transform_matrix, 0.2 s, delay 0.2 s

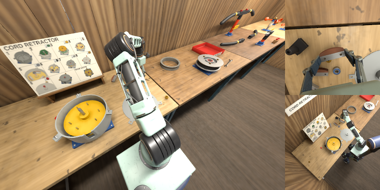R 593 -247 912, 0 0 -100, -98 -22 0, 90. Base. Camera -14 94 1460, 54 -33 -77, -52 -85 0
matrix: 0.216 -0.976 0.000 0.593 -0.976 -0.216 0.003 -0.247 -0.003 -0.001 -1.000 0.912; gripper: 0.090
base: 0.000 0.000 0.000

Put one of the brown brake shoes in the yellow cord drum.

matrix: 0.466 -0.885 -0.003 0.569 -0.885 -0.466 -0.002 -0.148 0.000 0.004 -1.000 0.950; gripper: 0.077
